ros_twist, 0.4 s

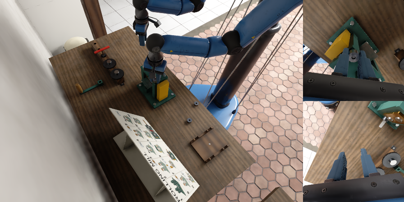R 510 -216 190, 0 1 -100, 61 79 1, 34. L 560 46 172, 0 0 -100, 73 -69 0, 24. Base. Camera 806 559 880, -21 -49 -85, -91 42 -1

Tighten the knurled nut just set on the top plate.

right_twist: {linear: {x: 0.000, y: 0.000, z: 0.000}, angular: {x: 0.00, y: 0.00, z: 0.00}}
right_gripper: {position: 0.034}
left_twist: {linear: {x: 0.000, y: -0.001, z: 0.000}, angular: {x: 0.01, y: 0.01, z: -0.58}}
left_gripper: {position: 0.000}
cmd_vel: {linear: {x: 0.000, y: 0.000}, angular: {z: 0.000}}
